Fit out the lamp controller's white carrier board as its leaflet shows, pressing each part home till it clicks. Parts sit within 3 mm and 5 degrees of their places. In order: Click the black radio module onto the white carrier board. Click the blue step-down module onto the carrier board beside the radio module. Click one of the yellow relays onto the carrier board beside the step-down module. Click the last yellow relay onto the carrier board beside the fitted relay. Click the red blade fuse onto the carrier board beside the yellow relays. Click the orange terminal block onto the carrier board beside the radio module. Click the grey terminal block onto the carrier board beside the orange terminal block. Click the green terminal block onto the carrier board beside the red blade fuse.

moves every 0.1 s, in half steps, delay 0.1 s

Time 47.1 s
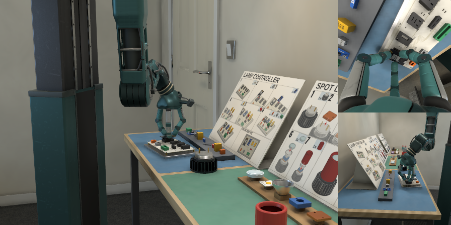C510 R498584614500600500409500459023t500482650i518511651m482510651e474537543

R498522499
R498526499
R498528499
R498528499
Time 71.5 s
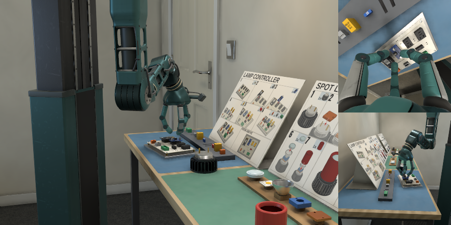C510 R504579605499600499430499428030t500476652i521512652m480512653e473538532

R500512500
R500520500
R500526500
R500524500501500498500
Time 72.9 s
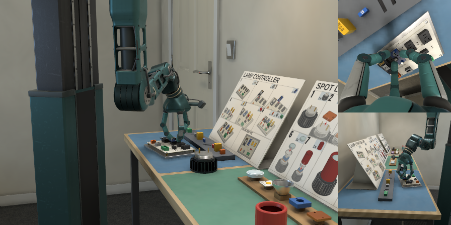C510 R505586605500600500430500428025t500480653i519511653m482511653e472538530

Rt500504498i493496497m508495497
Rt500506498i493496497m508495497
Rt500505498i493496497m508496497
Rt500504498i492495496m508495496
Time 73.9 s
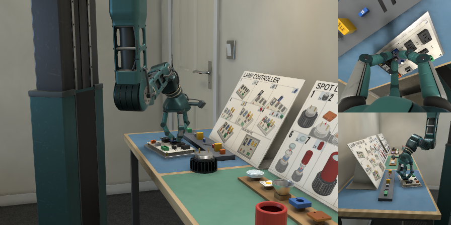C510 R504585605500600500430500428017t500484651i517510652m486508652e472538530

R500516500
hold
hold
R501510498t500512494i481489490m518489489
R501506498t500513494i480489489m519489488
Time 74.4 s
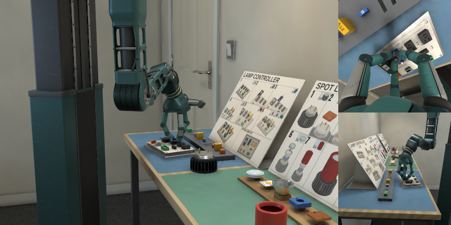C510 R504586605501600500430500429017t500485651i517510651m486508652e472538530

R501504498t500513493i479488488m520488487
R501502498
Rt500508496i485491492m514492492
R501500498t500499500i496497498m503498498
Rt500492502i503502501m494503501
Rt500491502i505503501m493504501
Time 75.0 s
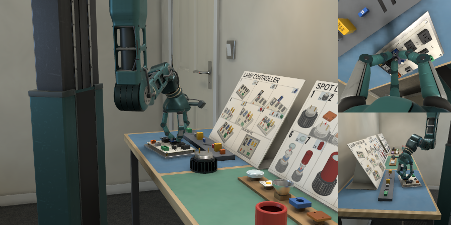C510 R504586605500600500430500429017t500485651i517510651m486508652e472538530

Rt500492502m493504501
Rt500497500m496502500
Rm499500500
hold
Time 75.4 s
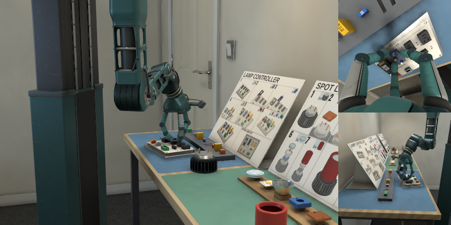C510 R505586605500600500430500428032t500476652i521512652m478512652e472538530

hold
R499498502
R500494500
R500488500
R500482500
R500476500
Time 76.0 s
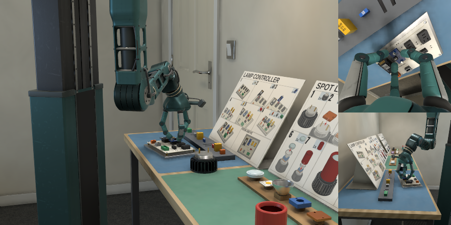C510 R505584605500600500430500428032t500476652i521512652m479512652e472538530

R500476500
R500482500
hold
R500498500
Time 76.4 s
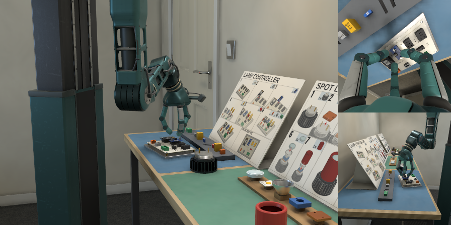C510 R505580605500600500430500428032t500476652i521512652m479512652e473538531

hold
hold
R514496512503510499500t500502500i497498499m503498499
R529492526505520499500t500511496i485491493m515491493
R550494545507534500500t500503499i496498498m504498498
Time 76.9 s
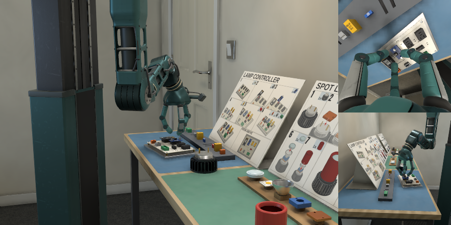C510 R505579606500600500428501430031t500476652i521512652m479512652e473538532

R569496560505544499500t500511496i487492494m513492494
R578500565501550498500t500495503i507504504m493504504
R574504561496548500500
R553508544495536501500t500493503
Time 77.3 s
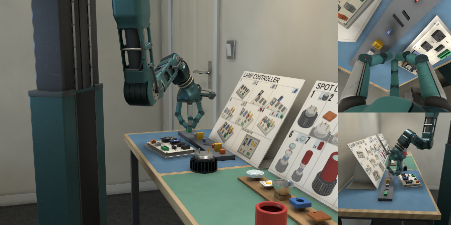C510 R519578617502600503411503455009t500485650i510506648m490506648e479536547

R533512526496524502500
R516510509499512502500
R504502500500504500500
hold
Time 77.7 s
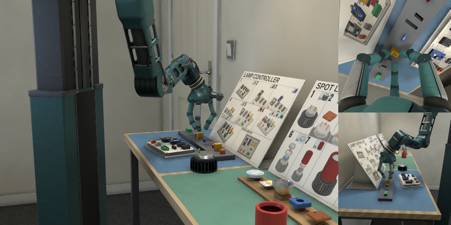C510 R527581624500600500404500473027t500478653i519511652m481511652e485532559

hold
R499506502
R499514502
R498518499
